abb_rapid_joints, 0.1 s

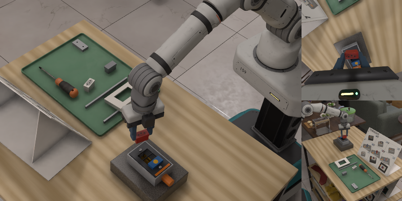R joints -3 43 74 0 63 -75, 705 40 162, 0 0 -100, -98 20 0, 42. Torso joints 483. Camera 1292 722 1320, -44 -49 -75, -79 61 6
MoveAbsJ [-3.5,42.9,74.3,0.1,62.9,-74.8], vmax, fine, tool0;
g_MoveTo 41.8;
Set_torso [483.3];

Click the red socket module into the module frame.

MoveAbsJ [-5.6,43.3,73.6,0.2,63.3,-85.1], vmax, fine, tool0;
g_MoveTo 31.8;
